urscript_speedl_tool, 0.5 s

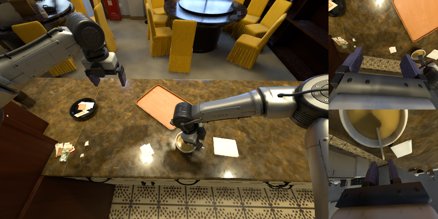R 149 515 182, 47 85 -24, 46 0 89, 26. L -210 324 354, 0 100 0, 100 0 -1, 94. Base. Camera 646, 0 83 56, 100 0 0

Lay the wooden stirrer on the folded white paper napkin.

speedl(in_tool([0.002, -0.002, 0.080, 0.02, 0.00, 0.03]), a=5) # right
rq_move(185) # right
speedl(in_tool([0.000, 0.000, 0.000, 0.00, 0.00, 0.00]), a=5) # left
rq_move(0) # left
set_base([0.000, 0.000, 0.000])
